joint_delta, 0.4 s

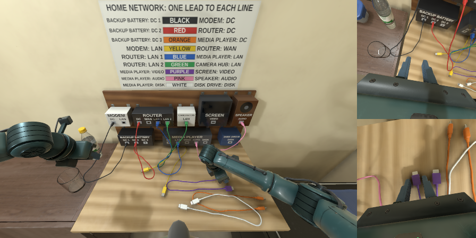R joints 46 27 -68 89 30 -109 133, 458 -219 19, 8 -49 -87, -99 -16 0, 30. L joints 110 82 -115 133 64 -67 57, 416 318 219, 49 0 -87, 2 -100 0, 30. Torso joints 492. Base. Head 0 34. Camera 118 0 588, 83 0 -56, 0 -100 0

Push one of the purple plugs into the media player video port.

R496497497490495508500470 L500498500499501500500500 B500500500
